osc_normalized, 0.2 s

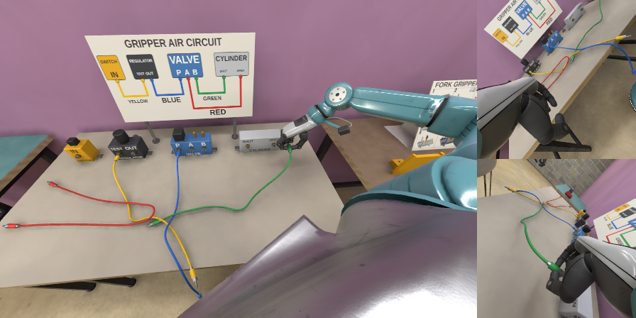R 351 -430 990, -1 0 -100, 58 82 0, 1, tips 18 35 105, 19 57 108, 6 45 63. L 330 371 979, -1 0 -100, -73 68 0, 9, tips 18 -30 106, 18 -65 107, 7 -43 74. Base. Head -35 49. Camera 116 -44 1408, 54 -37 -75, -57 -82 0

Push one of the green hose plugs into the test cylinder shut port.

[0.000, 0.000, 0.000, 0.000, 0.000, 0.000, 1.00, 0.000, 0.000, 0.000, 0.000, 0.000, 0.000, 0.000, 0.000, 0.000, 0.000, 0.000, 0.000, 0.000, 0.000, 0.000, 0.80, 0.000, 0.000, 0.000, 0.000, 0.000, 0.000, 0.000, 0.000, 0.000, 0.000, 0.000, 0.000, 0.000, 0.000]
